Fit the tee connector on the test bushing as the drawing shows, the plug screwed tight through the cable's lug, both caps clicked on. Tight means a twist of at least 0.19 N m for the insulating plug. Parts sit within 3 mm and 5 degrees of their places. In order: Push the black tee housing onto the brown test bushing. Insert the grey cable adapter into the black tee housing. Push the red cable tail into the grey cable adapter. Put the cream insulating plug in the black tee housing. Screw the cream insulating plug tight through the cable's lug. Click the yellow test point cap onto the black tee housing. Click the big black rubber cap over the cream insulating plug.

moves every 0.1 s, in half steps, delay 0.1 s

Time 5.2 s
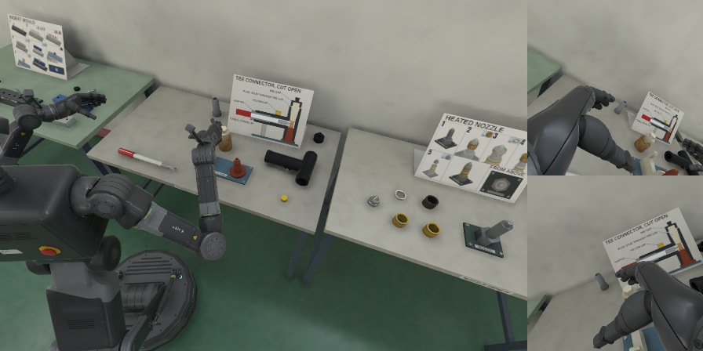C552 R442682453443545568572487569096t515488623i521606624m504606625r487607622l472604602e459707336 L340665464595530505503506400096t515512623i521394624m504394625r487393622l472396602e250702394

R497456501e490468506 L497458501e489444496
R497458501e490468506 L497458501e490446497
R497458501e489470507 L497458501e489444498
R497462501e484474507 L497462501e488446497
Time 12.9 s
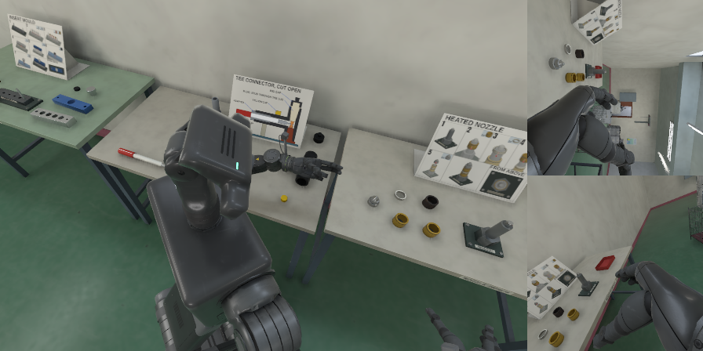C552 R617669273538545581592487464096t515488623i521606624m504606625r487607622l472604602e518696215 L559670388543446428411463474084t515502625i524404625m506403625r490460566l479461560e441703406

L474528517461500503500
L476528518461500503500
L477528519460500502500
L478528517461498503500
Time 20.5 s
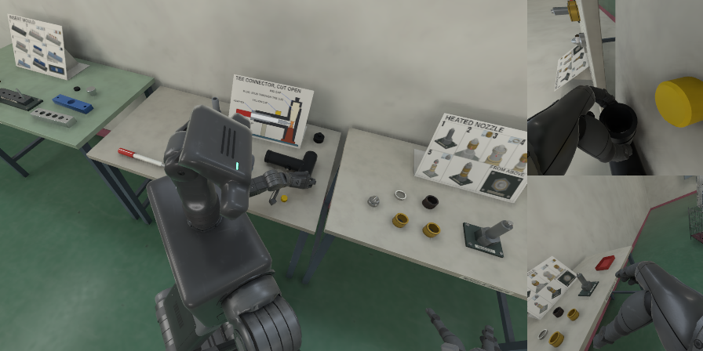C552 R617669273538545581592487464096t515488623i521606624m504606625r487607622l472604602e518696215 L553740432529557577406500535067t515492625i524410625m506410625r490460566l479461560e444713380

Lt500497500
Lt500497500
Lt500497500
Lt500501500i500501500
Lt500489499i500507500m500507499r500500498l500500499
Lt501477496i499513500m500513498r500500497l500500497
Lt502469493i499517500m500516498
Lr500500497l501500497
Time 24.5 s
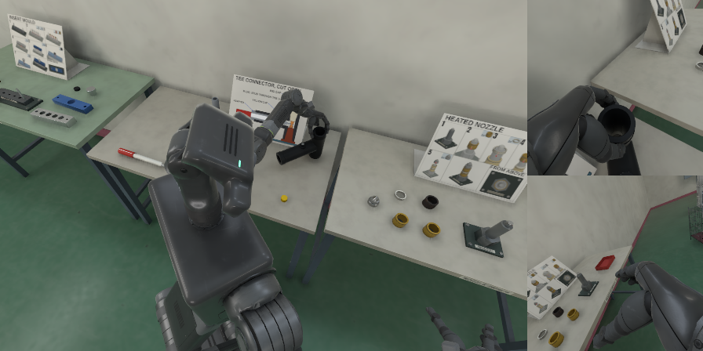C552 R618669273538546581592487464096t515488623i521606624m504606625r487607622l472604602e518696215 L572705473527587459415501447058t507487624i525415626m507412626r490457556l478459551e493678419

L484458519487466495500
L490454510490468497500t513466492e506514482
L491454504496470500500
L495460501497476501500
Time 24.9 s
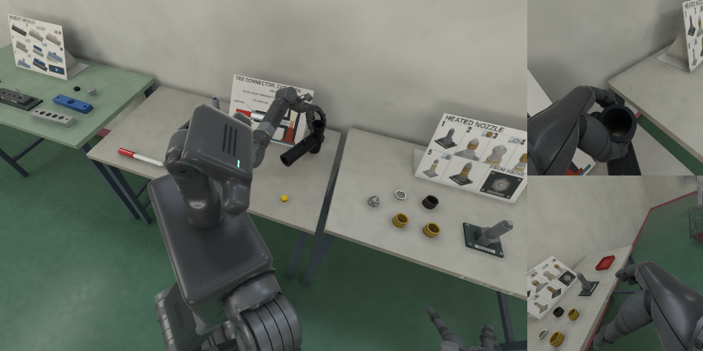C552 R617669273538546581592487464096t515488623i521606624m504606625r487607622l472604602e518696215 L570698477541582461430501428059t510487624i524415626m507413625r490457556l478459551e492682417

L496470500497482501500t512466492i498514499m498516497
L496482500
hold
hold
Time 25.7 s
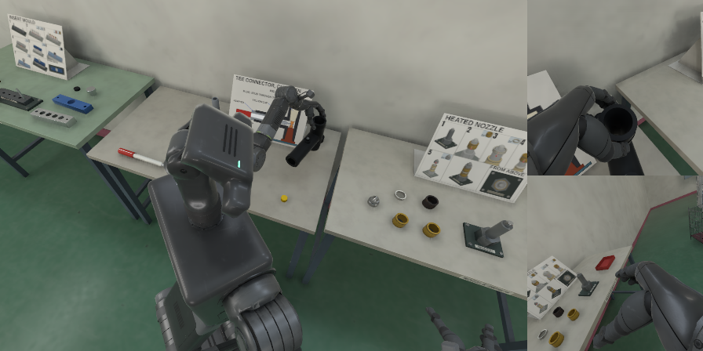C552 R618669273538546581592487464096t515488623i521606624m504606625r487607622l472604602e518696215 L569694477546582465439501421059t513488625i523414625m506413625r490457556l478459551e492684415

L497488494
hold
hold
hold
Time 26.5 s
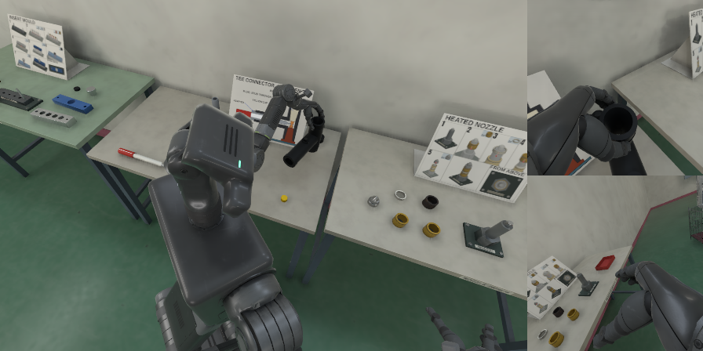C552 R618669273538546581592487464096t515488623i521606624m504606625r487607622l472604602e518696215 L565692473542582461433500426059t515487625i523413625m505413625r490457556l478459551e491685415

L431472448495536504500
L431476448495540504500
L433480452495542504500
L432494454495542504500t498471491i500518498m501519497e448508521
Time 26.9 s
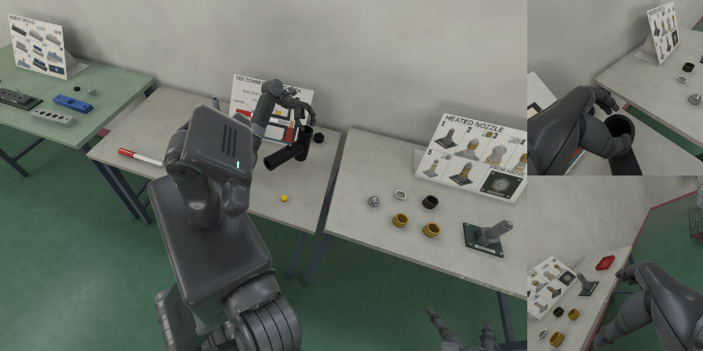C552 R617669273538545581592487464096t515488623i521606624m504606625r487607622l472604602e518696215 L551686462530582451416498446027t522465621i522424625m505423623r490457556l478459551e485688416

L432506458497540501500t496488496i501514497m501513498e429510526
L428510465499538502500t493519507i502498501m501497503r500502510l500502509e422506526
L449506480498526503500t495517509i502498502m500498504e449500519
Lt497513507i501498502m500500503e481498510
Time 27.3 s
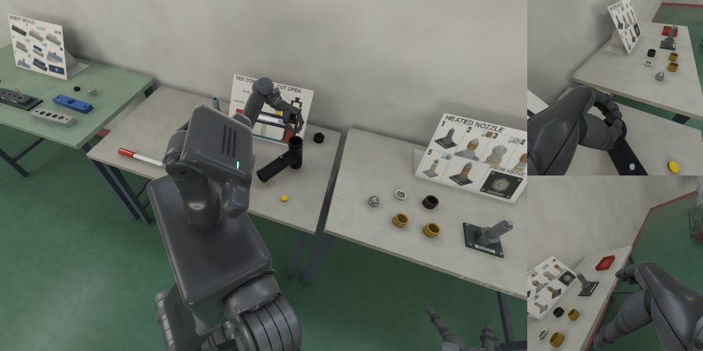C552 R617669273538545581592487464096t515488623i521606624m504606625r487607622l472604602e518696215 L536687454515582445404498471011t517459621i523434624m506432624r490459561l479460555e472689421

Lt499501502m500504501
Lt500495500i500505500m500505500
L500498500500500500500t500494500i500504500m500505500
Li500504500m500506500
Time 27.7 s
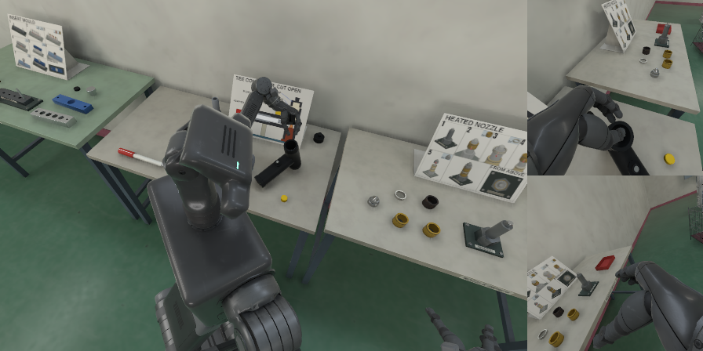C552 R617669273538545581592487464096t515488623i521606624m504606625r487607622l472604602e518696215 L536687453513582444404496473013t515464625i524436625m506435626r490459566l478461560e470689422

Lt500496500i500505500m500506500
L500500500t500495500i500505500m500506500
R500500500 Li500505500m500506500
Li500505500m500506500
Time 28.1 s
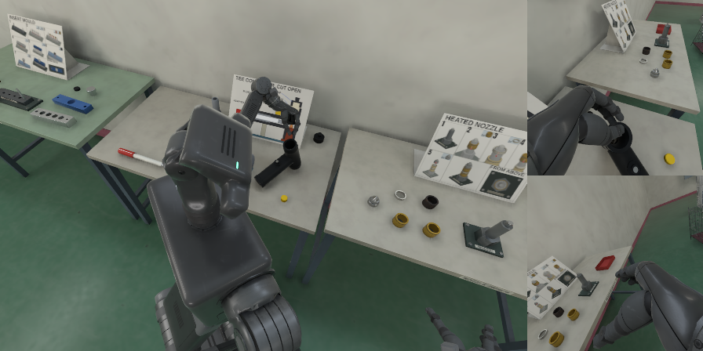C552 R617669273538545581592487464096t515488623i521606624m504606625r487607622l472604602e518696215 L535687453513582444404497473001t515458625i524442625m506443626r490459566l478461560e470689422

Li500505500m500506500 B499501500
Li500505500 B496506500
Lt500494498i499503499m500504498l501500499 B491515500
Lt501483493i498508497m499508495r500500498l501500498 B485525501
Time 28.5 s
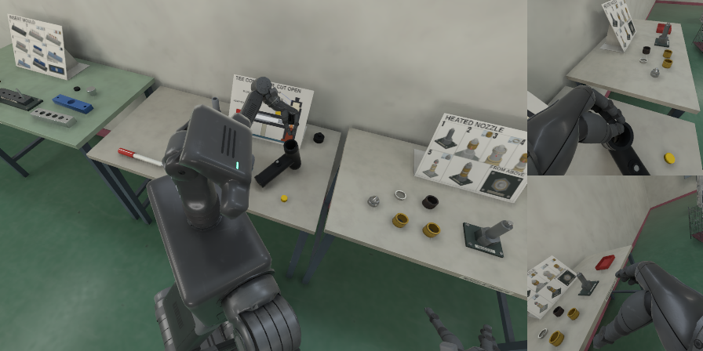C552 R617669273538545581592487464096t515488623i521606624m504606625r487607622l472604602e517696215 L535687454513582444404496473000t515457625i524447626m506448626r490459566l478461560e469689422

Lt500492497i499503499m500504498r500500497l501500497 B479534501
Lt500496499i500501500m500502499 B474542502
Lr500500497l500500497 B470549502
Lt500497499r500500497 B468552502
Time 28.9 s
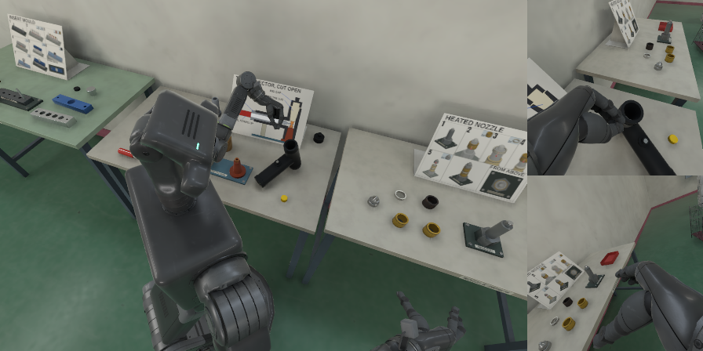C552 R600669284537545581593487465096t515488623i521606624m504606625r487607622l472604602e503696224 L517687464513582444404496473000t515456624i524447626m506449626r490459563l479461557e454689431

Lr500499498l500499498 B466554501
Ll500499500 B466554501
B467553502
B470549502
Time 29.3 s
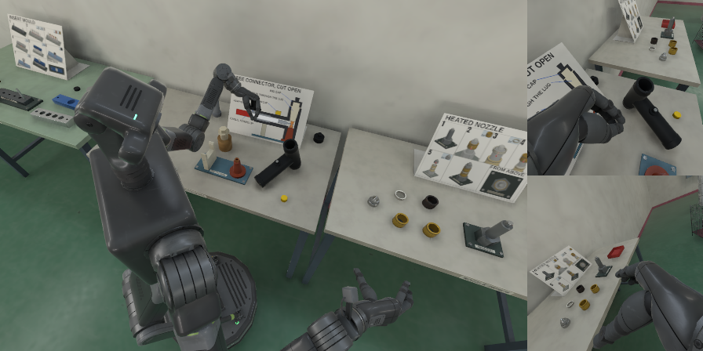C552 R575669299537545581593487465096t515488623i521606624m504606625r487607622l472604602e479696238 L492687479513582444404497472000t515456624i524447626m506449625r490459561l479460555e430689445

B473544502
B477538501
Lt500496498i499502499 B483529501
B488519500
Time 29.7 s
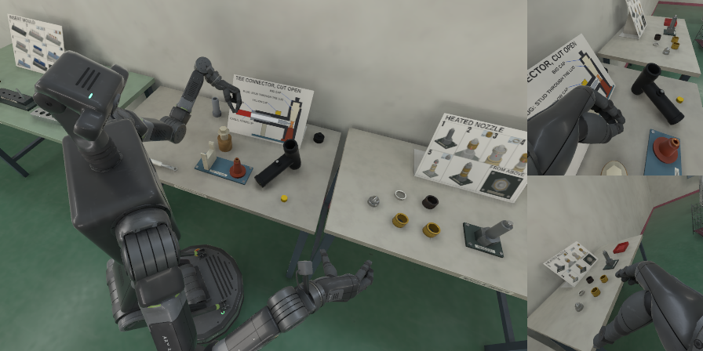C552 R556668311537545581593487465096t515488623i521606624m504606625r487607622l472604602e460696250 L472687490514581444404497472000t515456624i524447626m506449625r490459561l479460555e409689456

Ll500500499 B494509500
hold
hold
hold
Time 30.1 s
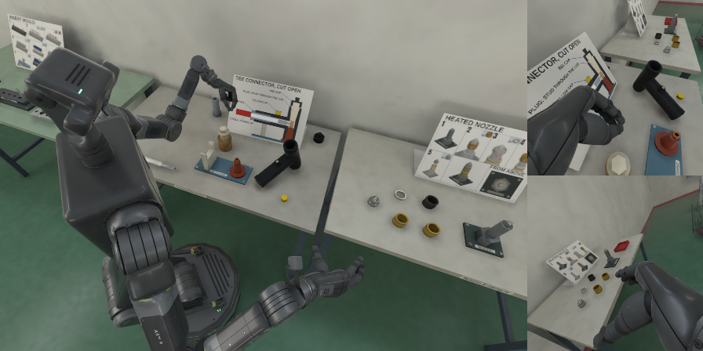C552 R553669312537545581593487465096t515488623i521606624m504606625r487607622l472604602e455696253 L469687492514582444404497472000t515457624i523447625m506449625r490459561l478460555e404689459

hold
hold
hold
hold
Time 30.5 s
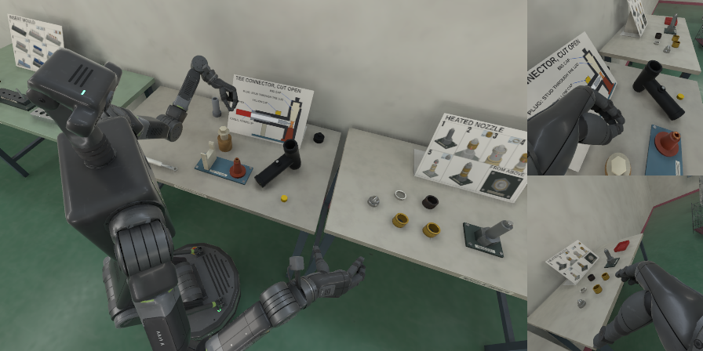C552 R553669313537545581593487465096t515488623i521606624m504606625r487607622l472604602e455696253 L469687492514582444404497472000t515457624i523447625m506449625r490459561l478460555e404689459

hold
hold
Lt500499500i500497501m499500500
Lt500514503i501484504m500494502r500503507l501502502
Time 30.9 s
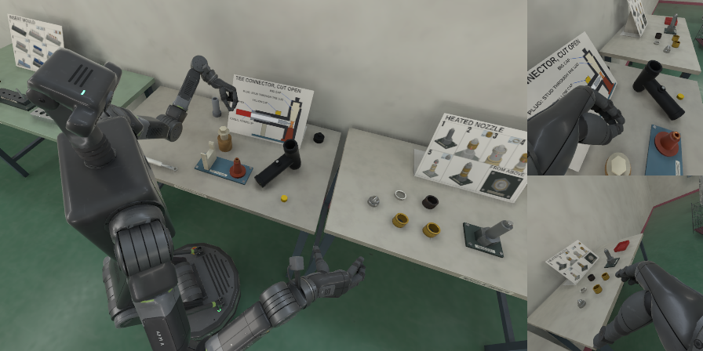C552 R553669313537545581593487465096t515488623i521606624m504606625r487607622l472604602e455696253 L469687492514582444404497472000t515457624i523447625m506449625r490459561l478460555e404689460

Lt499530503i502467503m500474504r499500532l503505517
Lt500542501i499457499m499454502r496471557l500492543
Lt501535499i497464496m498455498r494439552l494456550
Lt501526496r498440528l491436531
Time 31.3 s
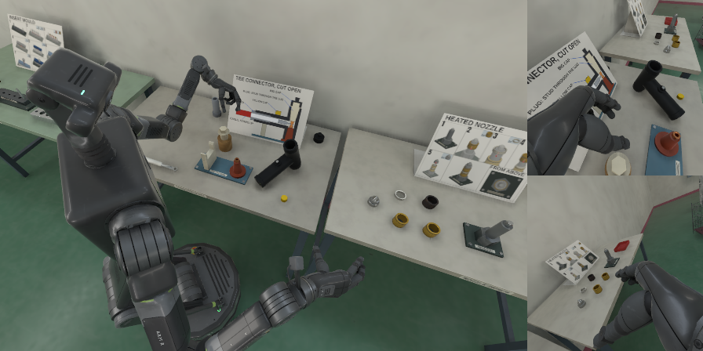C552 R553669313537545581593487465096t515488623i521606624m504606625r487607622l472604602e455696253 L469687492514582444404497472063t515490627i524409628m506415629r488449608l480462586e404689460

Lt500517496i498491497m499487496r501460504l493447506
Lr502484498l498475495
Lm500498500r501492499l500492496
Ll500495498
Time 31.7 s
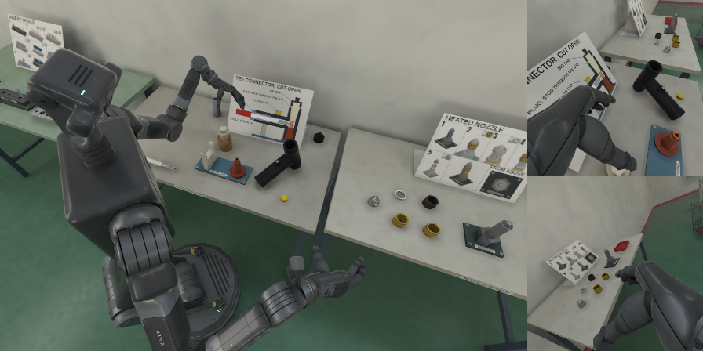C552 R553669313537545581593487465096t515488623i521606624m504606625r487607622l472604602e455696253 L469687492514582444404497472096t515511623i521397625m504394625r488395622l472400605e404689460

Lr500499500l500496498
hold
hold
L512506495499498495500t500491502i500503501m500504500r500504500l500503502e493506496
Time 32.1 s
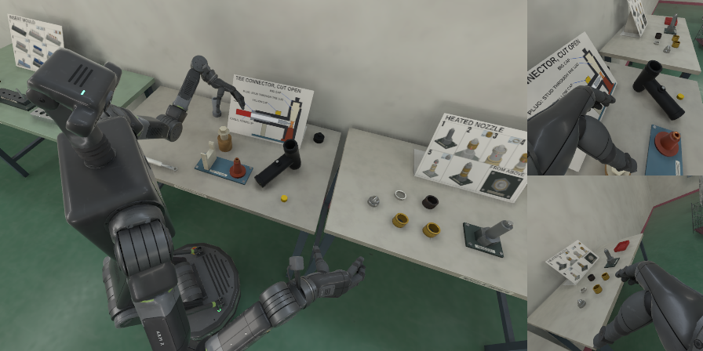C552 R553669313537545581593487465096t515488623i521606624m504606625r487607622l472604602e455696253 L469687492514582444404497472096t515512623i521397625m504394626r488393622l472396602e404689459

L526512492495494488500m500505500r500505500l500504502e487514490
L541520485493490480500i500503500l500504502e496526475
L557526478492488474500m500504499r500504500
L567528472489486471500i500500499m500504500r500504500l500499500
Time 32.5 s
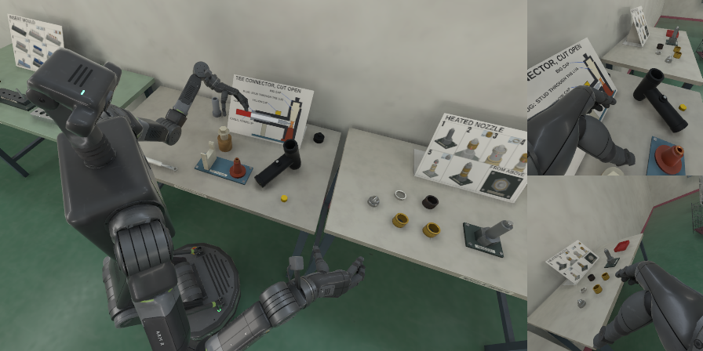C552 R553669313537545581593487465096t515488623i521606624m504606625r487607622l472604602e455696253 L476690489525578442406506467088t515504625i521402627m504399626r488398622l472400605e403692457

L572528468489484471500m500504500r500504500l500499500
L575526463488486470500t500498500i500494498m500501500l500502501
L579522456488486470500t500489501i500498499m500502500l500504502
L579514451487488474500t500500499i500496498m500501500l500502501e518524448
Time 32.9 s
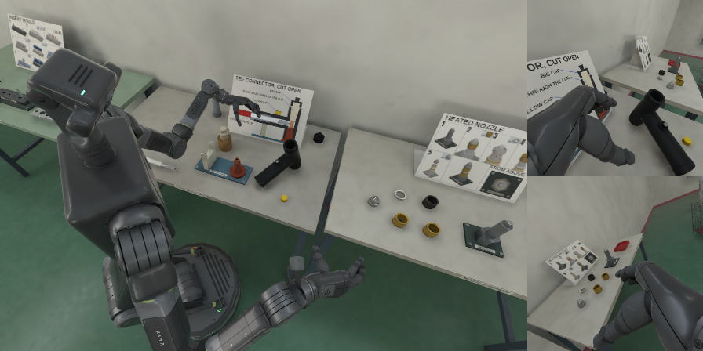C552 R553669313537545581593487465096t515488623i521606624m504606625r487607622l472604602e455696253 L493695482547564439413522456084t515502625i521404627m504403625r488402622l472402605e409700445

L582510446485492478500t500503499i500497498e502516469
L585510450485494482500i500495498l500499499e498508487
L586516451484496484500e504500498
L581518459485498486500e512494503
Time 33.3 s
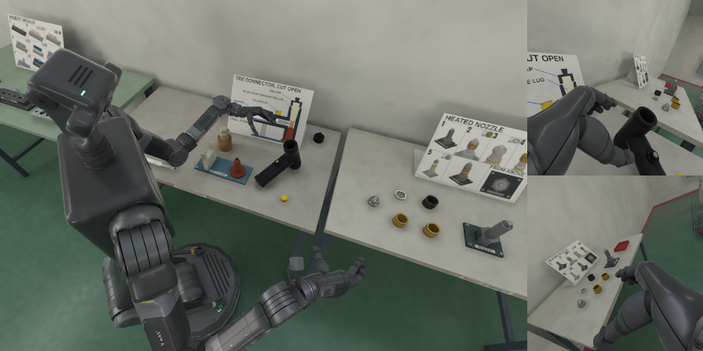C552 R553669312537545581593487465096t515488623i521606624m504606625r487607622l472604602e455696253 L511697471559550436419530449083t515502624i521405627m504403625r488403622l473404607e411703437

L573518466487498490500e519490507
L557514473490498494500t500493501i500495499m500502500e519490507
L540510484493500496500t500500501i500493498m499500500e520490502
L520504493497500498500t500501500i500497498
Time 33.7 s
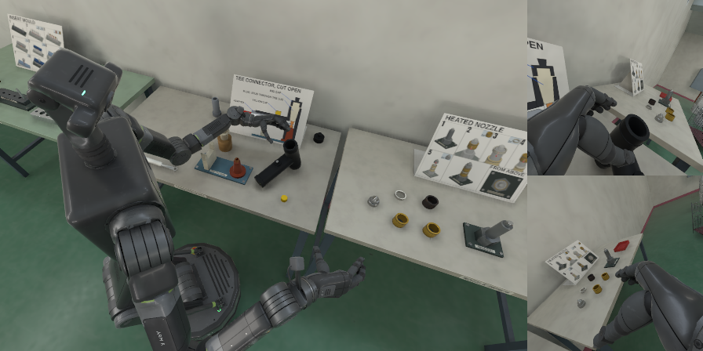C552 R554669313537545581593487465096t515488623i521606624m504606625r487607622l472604602e455696253 L525701463562540433422530446081t515500625i521403627m504404625r488403622l473406607e414702438

Li500499499m500499500
hold
hold
hold
Lt500498501i501492498m500501500
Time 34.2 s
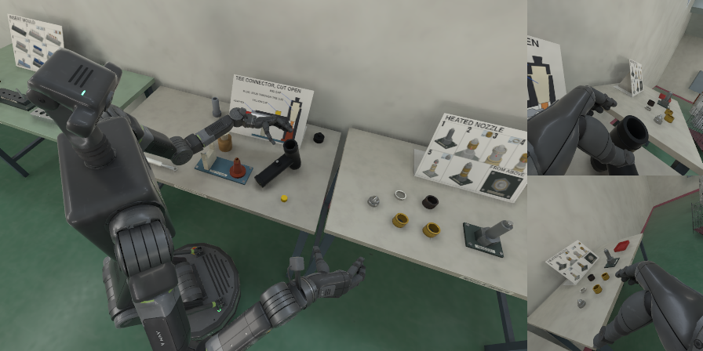C552 R554669312537545581593487465096t515488623i521606624m504606625r487607622l472604602e455696253 L527701463563539432422530445083t515503624i520405627m504404625r488403622l473406607e416701438

L498500503t500492501i500495499m500502500
L497502505t500486501i500499500m500504500
Lt500486501i500504501
Lt500491500i500504501
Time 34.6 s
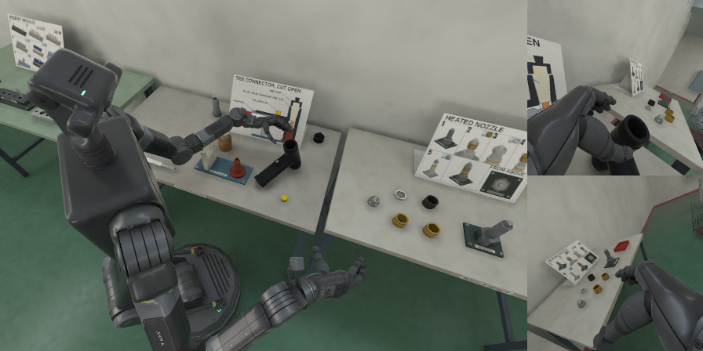C552 R554669312537545581593487465096t515488623i521606624m504606625r487607622l472604602e455696253 L527701463562539432422530445074t515493625i521401626m504406625r488403622l473406607e416701438

L499498502t500512499i501498499m500497500
Lm500496500
L501500498i500498498
L508504491i500502499e498498503
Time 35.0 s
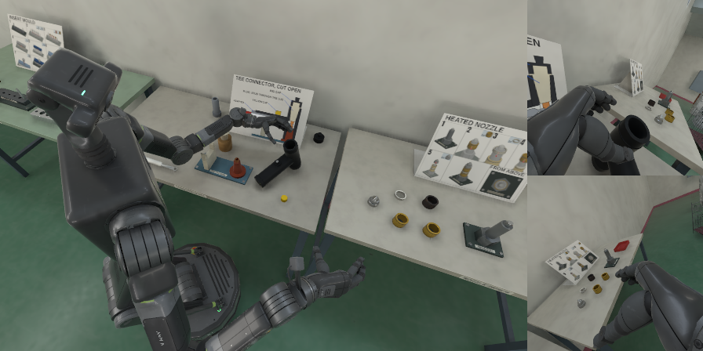C552 R554669312537545581593487465096t515488623i521606624m504606625r487607622l472604602e455696253 L527701463562539432422530445082t515500625i521401626m504404625r488403622l473406607e416701438

L518510481e500498504
L525514473e506498497
L529518466e510498494
L527514469e507496500
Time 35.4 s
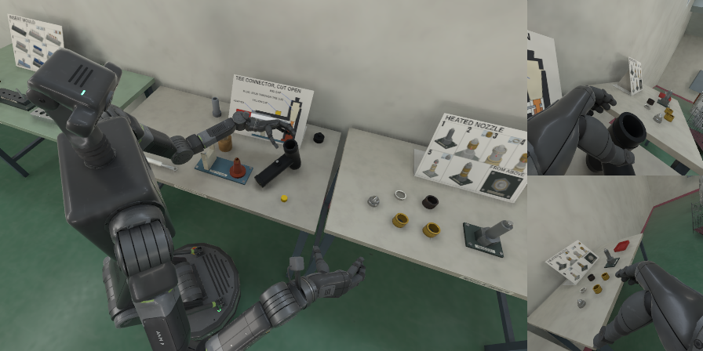C552 R553669313537545581593487465096t515488623i521606624m504606625r487607622l472604602e455696253 L531704459562539432422530445084t515503625i521404625m504404625r488403622l473406607e417700438

L523514476e506496506
L517510482e504496505
L514508485e503498502
L507504492
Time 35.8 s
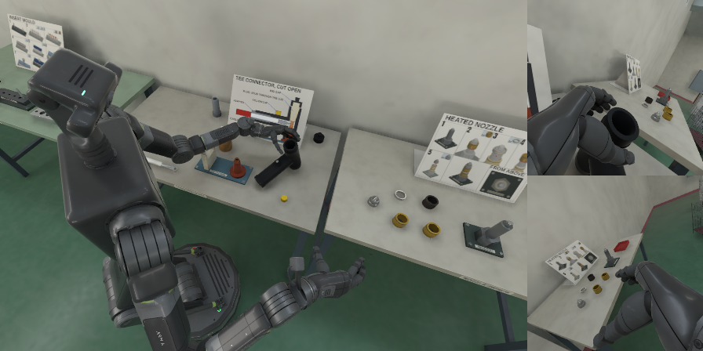C552 R554669312537545581593487465096t515488623i521606624m504606625r487607622l472604602e455696253 L536707453562539432422530445084t515503625i521404625m504404625r488403622l473406607e418700438

hold
hold
Lt500497500i500504500m500503500r500503500l500505502
Lt500496500i500506500m500505500r500505500l500506502
Lt500496500m500505500
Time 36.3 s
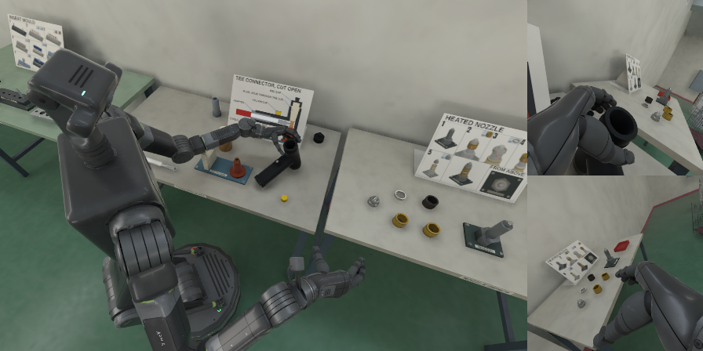C552 R554669312537545581593487465096t515488623i521606624m504606625r487607622l472604602e455696253 L537707453562539432422530445081t515501625i521406625m504405625r488404622l473409608e419699438

Lt500496500i500506500m500505500r500505500l500504500
Lt500496500i500506500m500505500r500505500l499504500
Lt500496500i500506500m500505500r500505500l499504500
Lt500496500i500506500m500505500r500505500l500504500
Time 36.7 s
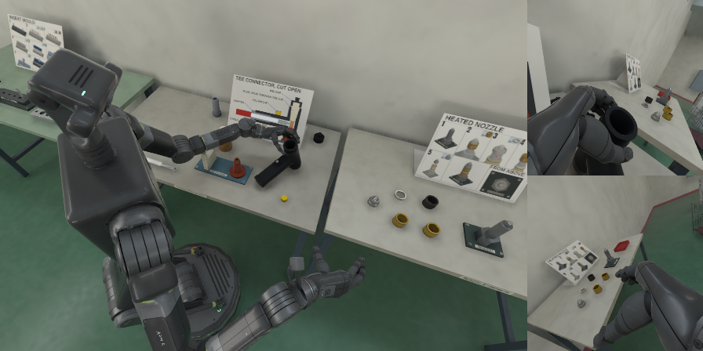C552 R554669312537545581593487465096t515488623i521606624m504606625r487607622l472604602e455696253 L537707453562539432422530445068t515496625i521414625m504412625r488411622l473415609e419699438

Lt500496500i500505500m500505500r500505500l500504500
Lt500496500i500501500m500505500r500505500l500504500
Lt500501500m500501500r500505500l500501500
Lt500488500i500507500m500503500r500505500l500499500
Lt501475497i499514499m500506499r500503500
Lt502467494i499518498m500509498r500504500
Lt502468495
Lt502468494i500520497m500511498l500502500
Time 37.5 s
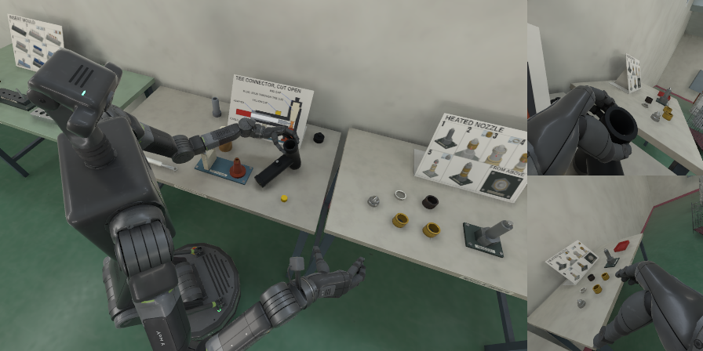C552 R554669312537545581593487465096t515488623i521606624m504606625r487607622l472604602e455696253 L537707453563539433422530445059t515491625i521417625m504416625r488416622l472419609e419699438

L499498502500500500500r500505499
L499494502
L497480501
L497460501
L499438502
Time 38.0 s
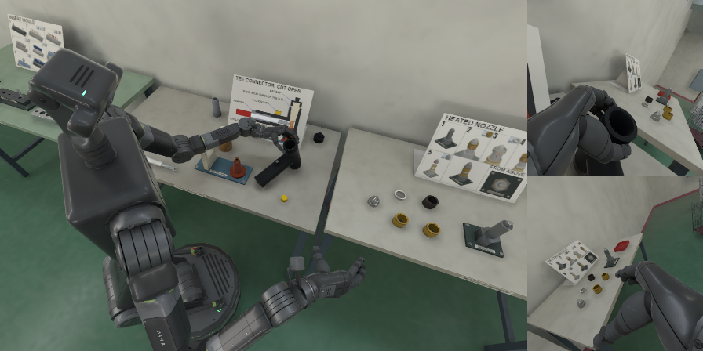C552 R554669313537546581593487465096t515488623i521606624m504606625r487607622l472604602e455696253 L537706452562540433422530446059t513492624i521418625m504417625r487417621l472421609e418699439

L498426503501500498500t506466494i500516498m501509498
L495428504t511465494i499515498
L496442502
L497468501t513465494
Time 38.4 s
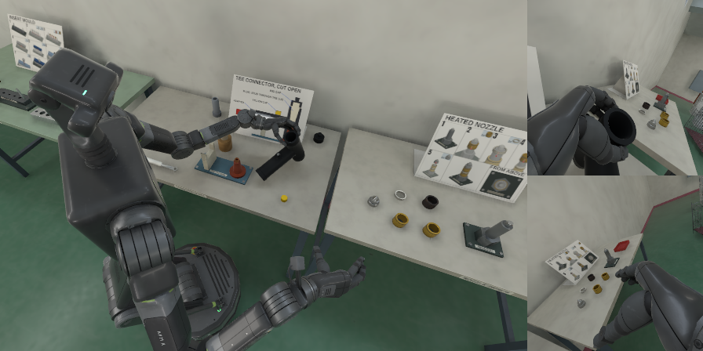C552 R554669313537545581593487465096t515488623i521606624m504606625r487607622l472604602e455696253 L537693453563540433422531446059t509493624i521419625m504417625r487416621l472421609e417698442

hold
hold
hold
hold
L495492501
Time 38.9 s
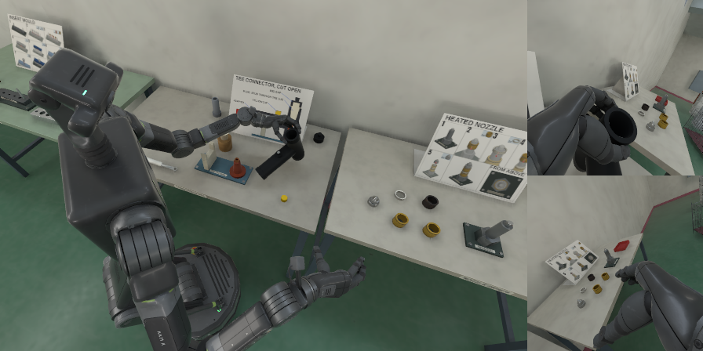C552 R554669313537546581593487465096t515488623i521606624m504606625r487607622l472604602e455696253 L537691453563540433422531446059t512493624i521419625m504418625r487417621l472421609e418697443

L494492499499500502500t511465494m499508499
L496492500
hold
L496492502497500501500
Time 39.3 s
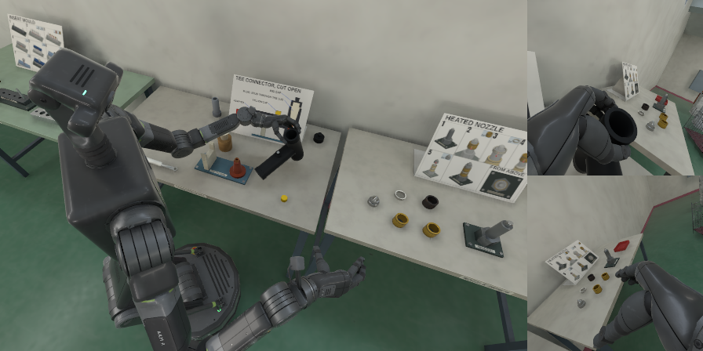C552 R554669313537546581593487465096t515488623i521606624m504606625r487607622l472604602e455696253 L537691453563540433422531446059t514493624i520419625m503418625r487417621l472421609e417697444

hold
L493492500499502502500
L480484498500508504500
L468470495499514506500t511464493
